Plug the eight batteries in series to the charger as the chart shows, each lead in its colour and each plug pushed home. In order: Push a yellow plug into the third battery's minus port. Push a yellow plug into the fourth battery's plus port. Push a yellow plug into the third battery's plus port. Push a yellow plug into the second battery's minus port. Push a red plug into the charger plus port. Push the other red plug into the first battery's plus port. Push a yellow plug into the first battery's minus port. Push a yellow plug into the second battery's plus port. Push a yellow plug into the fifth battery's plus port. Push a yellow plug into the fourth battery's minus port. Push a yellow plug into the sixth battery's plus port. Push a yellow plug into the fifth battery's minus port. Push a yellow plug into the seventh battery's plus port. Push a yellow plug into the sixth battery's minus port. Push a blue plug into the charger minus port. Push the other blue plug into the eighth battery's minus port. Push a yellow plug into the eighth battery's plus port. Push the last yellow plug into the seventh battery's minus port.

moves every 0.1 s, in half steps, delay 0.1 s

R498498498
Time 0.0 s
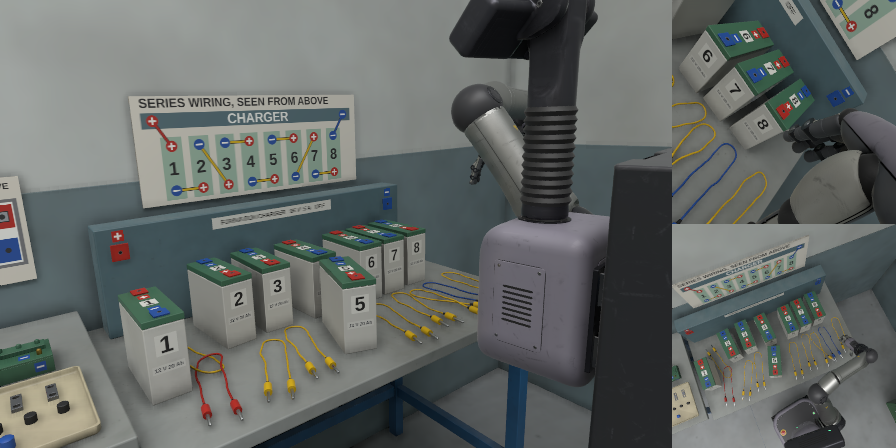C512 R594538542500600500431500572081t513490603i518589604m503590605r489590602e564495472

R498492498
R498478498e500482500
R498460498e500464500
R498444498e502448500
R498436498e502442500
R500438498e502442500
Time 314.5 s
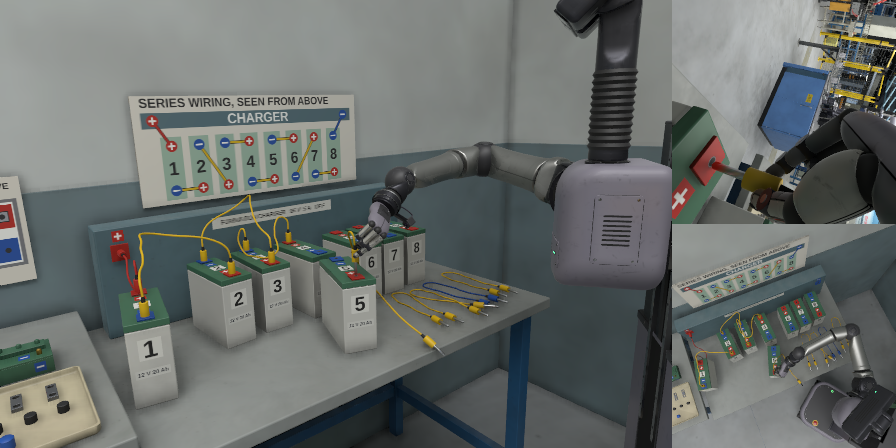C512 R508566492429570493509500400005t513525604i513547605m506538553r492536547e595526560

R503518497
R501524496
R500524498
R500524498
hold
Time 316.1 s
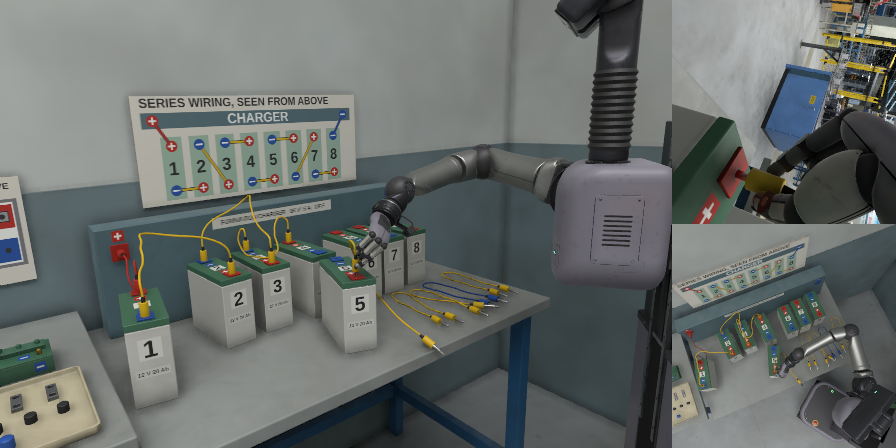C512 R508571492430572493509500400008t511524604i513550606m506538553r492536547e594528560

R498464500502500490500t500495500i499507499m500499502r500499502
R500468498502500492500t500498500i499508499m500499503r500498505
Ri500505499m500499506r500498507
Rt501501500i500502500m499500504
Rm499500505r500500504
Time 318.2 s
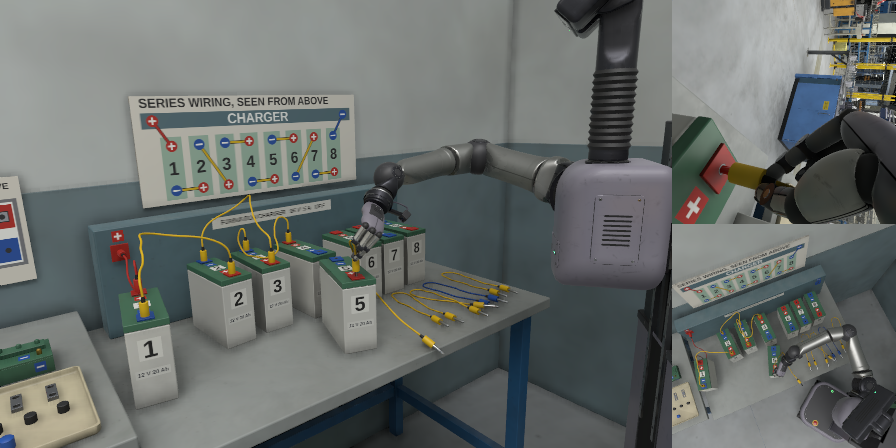C512 R508567492442581494509499400000t512531604i514547605m505537561r492534554e591524557

R500530500m500500497r500500498
R500534500r500500498
R500532500t502510497m500500497r500500498
R500524500
Rm500500497r500500498
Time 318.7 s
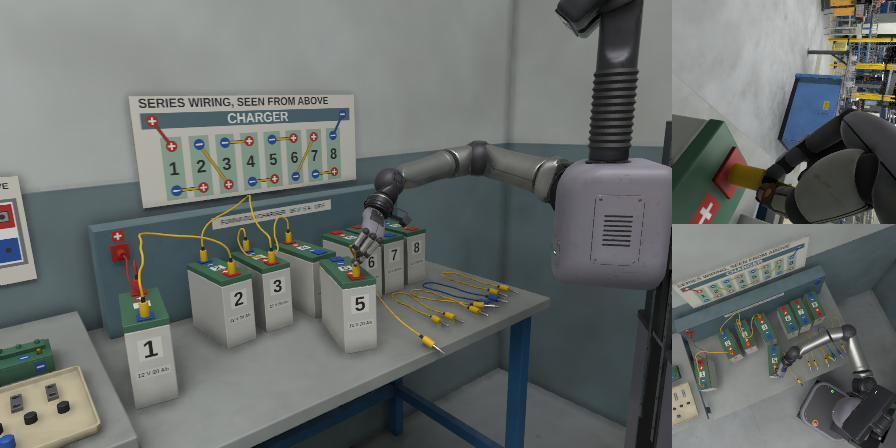C512 R508571492441581494509499400000t511531604i514546604m505537557r492534551e590525557

hold
hold
R502506500t502508498i501494498e498506500
R504490501t502497500i500504500m500500502r500500502e505502503
R516462502t502485501i499516501m500500504r500500505
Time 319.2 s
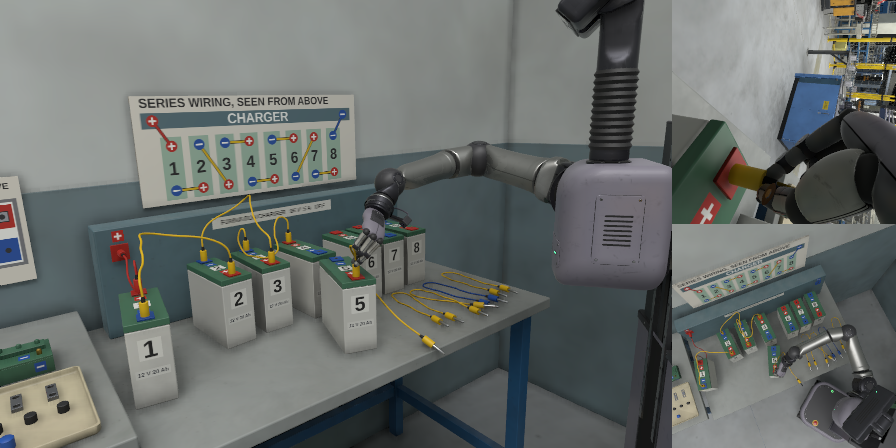C512 R508570492441581494509499400000t511531604i514547605m505537554r492534549e590525558

R531438501501500496500t501481501i499519501m500500507r500499505
R547436500496508483500i499517500r500500505
R560460499489516467500i500508500m500500504
R557502501485524449500r500501501
R553538502481528438500
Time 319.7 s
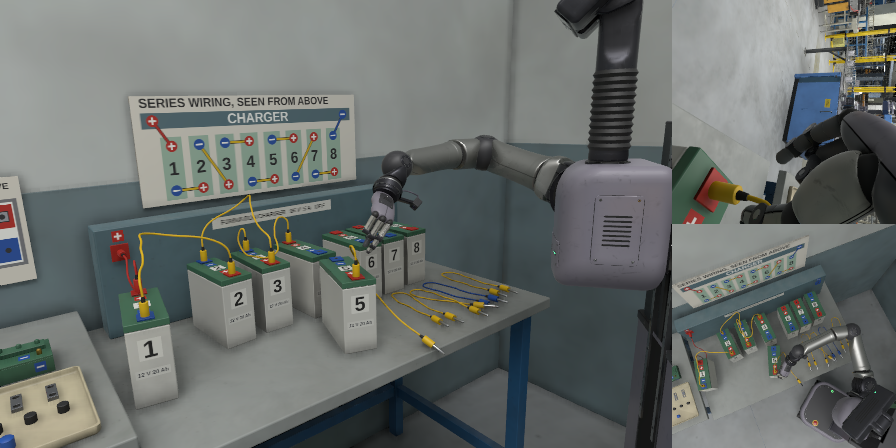C512 R516562493451587494504496400027t512513605i513567605m505537562r492533556e595522559

R549560501480530434500
R547568500479532432500
R547572500479532432500
R547574502479534430500e497534505
R547574502479532430500e497538505
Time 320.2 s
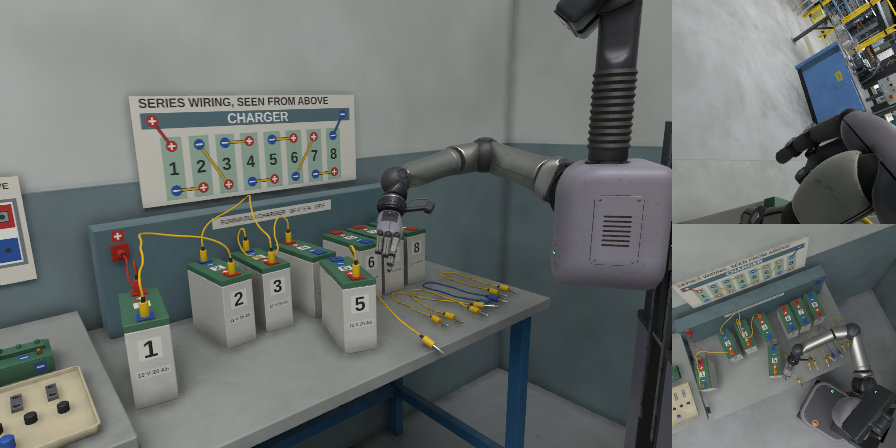C512 R527575493492599487478486404028t512512605i513567605m506537562r492534555e595523560

R547576502479532432500
R547576502479532432500
R547578502479532432500
R549582503481532432500
R547590502480532434500
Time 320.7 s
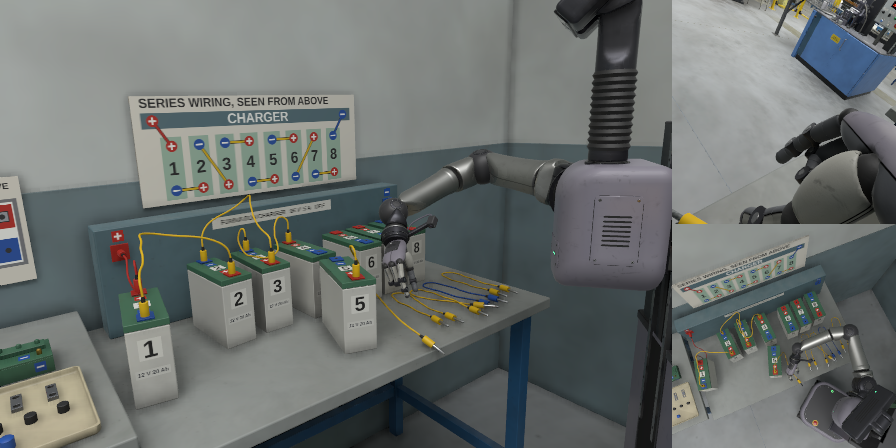C512 R538590494534589469450489414028t512512605i513567605m506537562r492534555e595531560

R538600503483526447500
R529604500488518462500
R516592500495510478500
R509570498
R504542499499502496500
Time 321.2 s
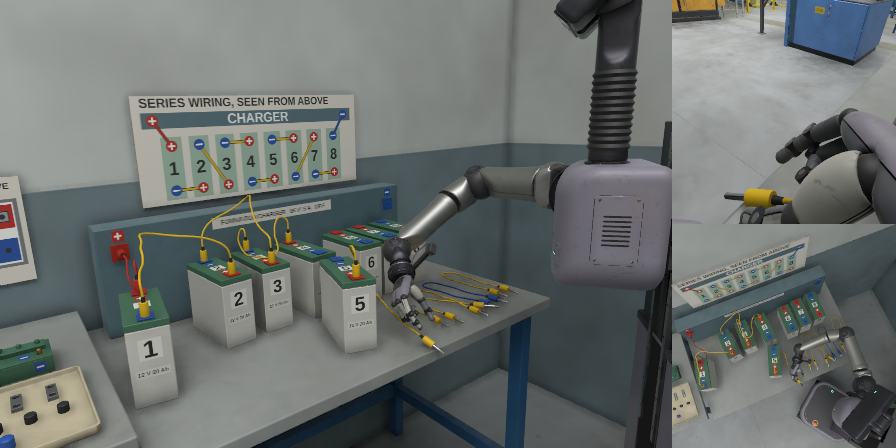C512 R545608494554572455437499423028t512512605i513567605m506537562r492534555e593541560

R502520498
hold
hold
hold
R503494497510500510500
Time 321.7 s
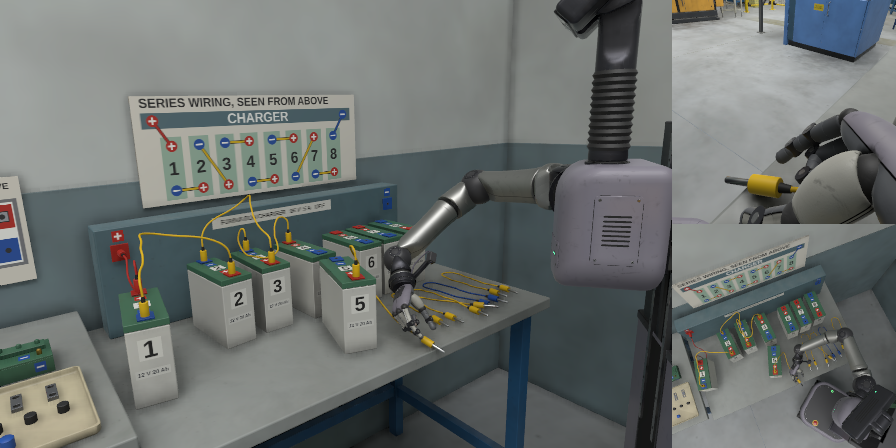C512 R545612494554571455436500423028t512512605i513567605m506537562r492534555e591544559

R507490497518500520500
R509484496528502531500
R511482496532502538500e535454518
R510482494531502536500
R507484495524502528500
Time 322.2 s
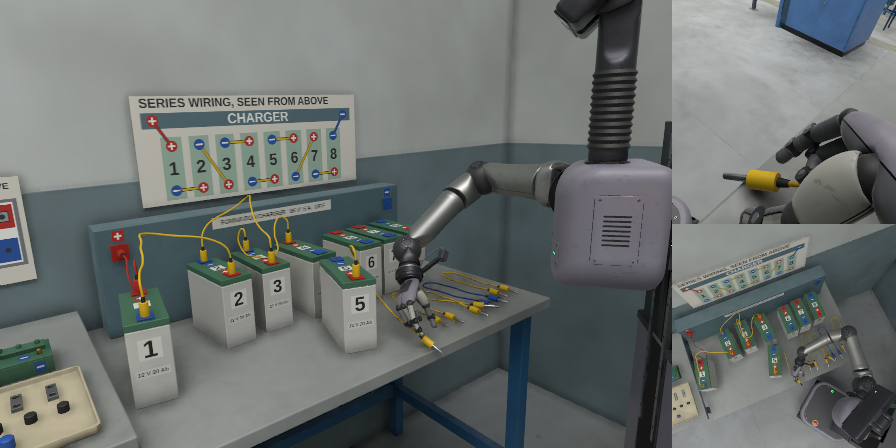C512 R546611494541585466436500424028t512512605i513567605m506537562r492534555e595538561

R505488495514500518500
hold
hold
hold
hold
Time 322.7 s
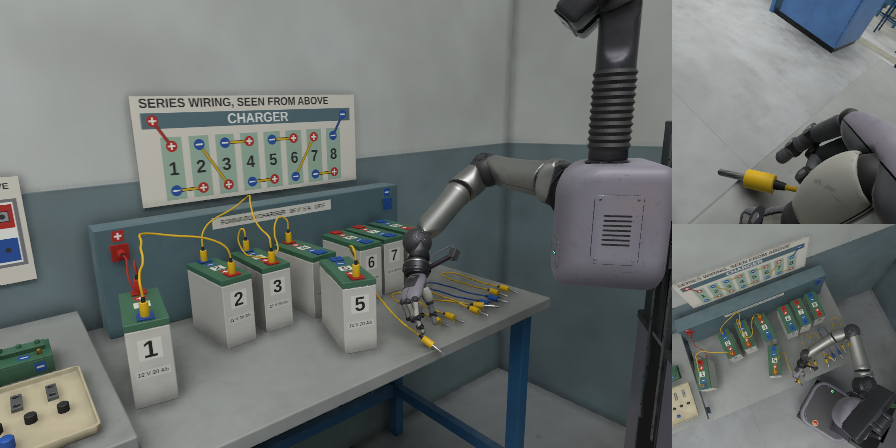C512 R546609494532591473435500424028t512512605i513567605m506537562r492534555e598533562

R498500498t501503500i500499500
R498502489505494505500t501507500i500495500
R496508483509488512500
R494514480511486515500i500495500
R496520483509486512500t500503499
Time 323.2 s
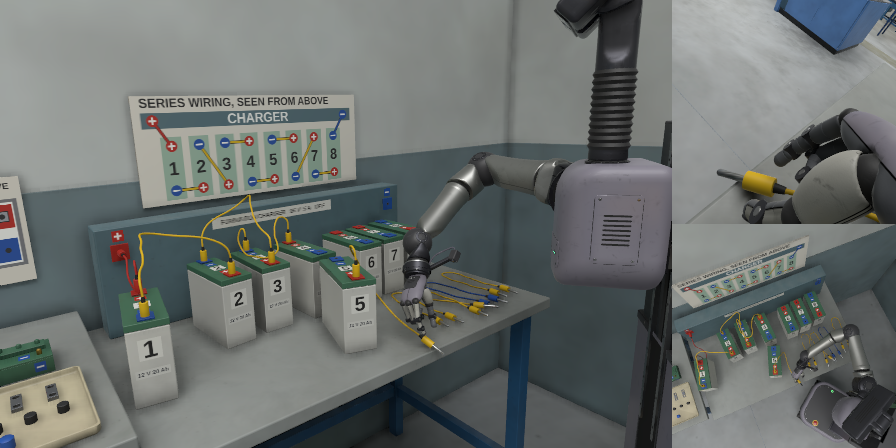C512 R546610493529593477438500421020t513517605i513563605m506537562r492534555e596533561

R496522489t500508498i500493499m500500499r500500499
R499522494t500502499i500498499m499500500r499500500
Rt500499500i499500500
Rm500500501r500500501
R500502498i500501501
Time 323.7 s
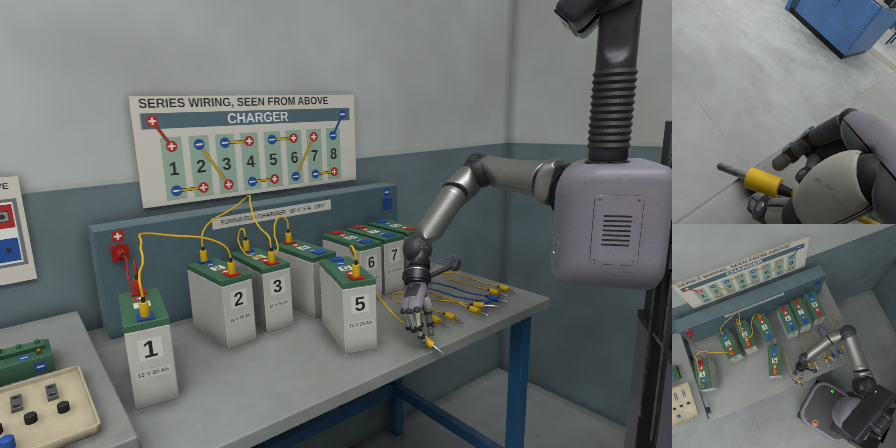C512 R545614491526595481442500418015t513521604i513559605m505537562r491534555e593533560

hold
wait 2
R500500498502500502500t500504500i500494499
R500498500
Ri500494500
Rt500504500i500496500
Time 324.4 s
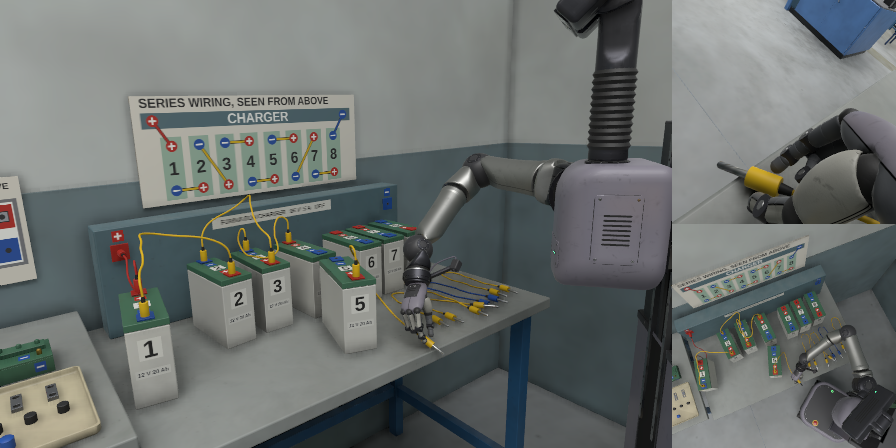C512 R545614491526595482442500418011t513523604i513555605m505537562r492534556e593533560

Ri500496500
Rt499503500i500495500
R500498498t499503500i500496500
R500494498t500504500i501495500
R503482497i501495500
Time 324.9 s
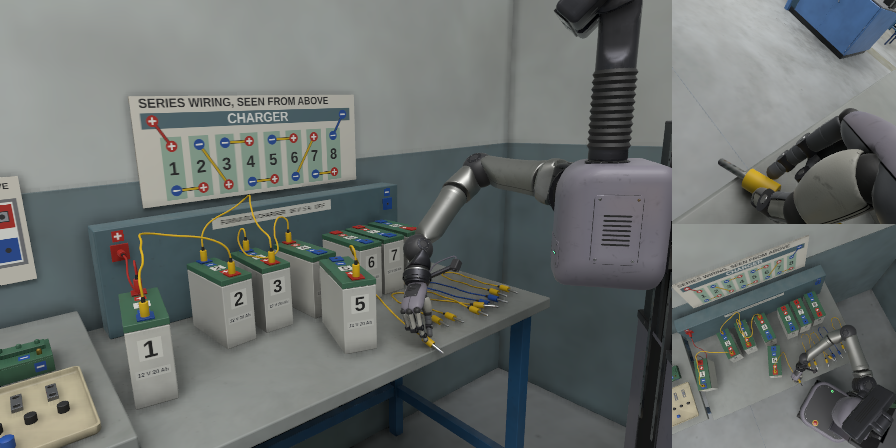C512 R545614491525595482442500418004t512527604i513549605m505537562r492534556e593533560

R505464495t500504500i501495500
R503434495502500502500t500504500i501495499
R500404500503498507500t500504500
R481378512508494518500t500504500
R461366528514490530500t500504500i500499500e549442509
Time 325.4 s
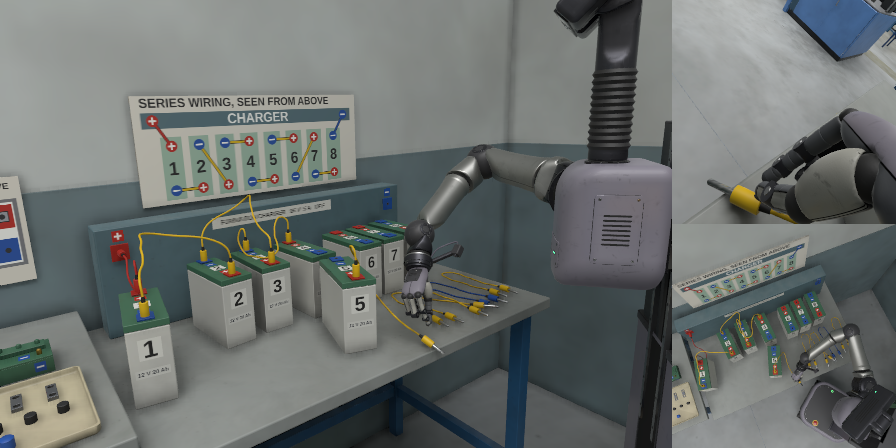C512 R545603491523596483443499418000t513532604i515543605m505537562r492534556e595528560

R438368547521488542500t500505500e546452506
R420376562526486549500t500505498i500496498m500500499r500500499e538464505
R409388574529484554500t501511496i501489496m500500497r500500497
R401398582528484556500t501505498i501495498
R398406588528482558500t501504499m500500497
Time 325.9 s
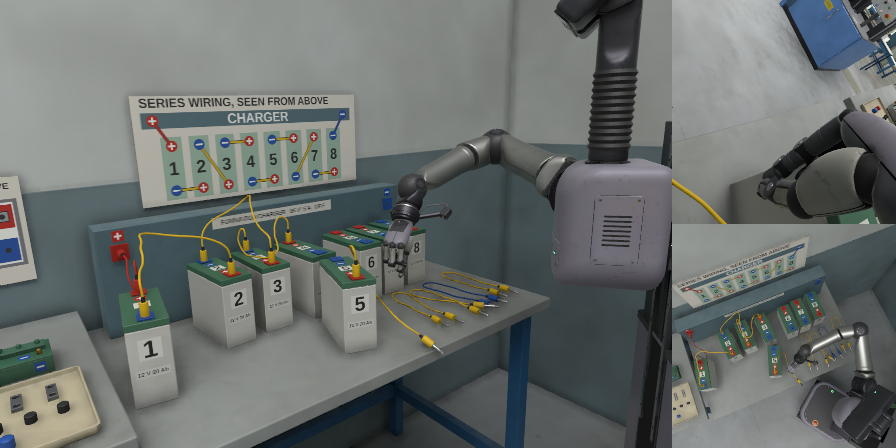C512 R530579503494600499451496413000t512535604i514543605m505537561r492534554e603518562

R395414591528484558500m500500497r500500498
R394420595528484556500i501496499
R391428598528484556500r500501498
R389438602529484554500i500496499
R390452604527486553500
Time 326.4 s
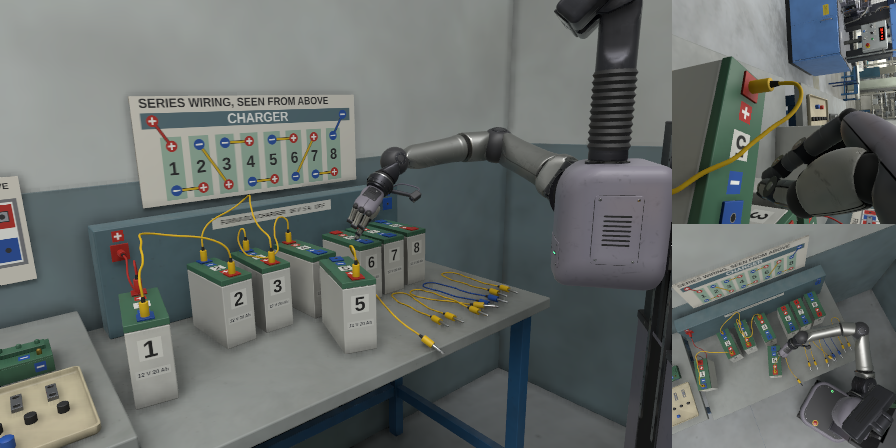C512 R508562522456589513464496407000t513534605i515543605m505537557r492535551e604517561

R400480598522488546500t500504498
R415512587518490537500
R438534564513494523500
R462540541t501503499
R481530520505500507500
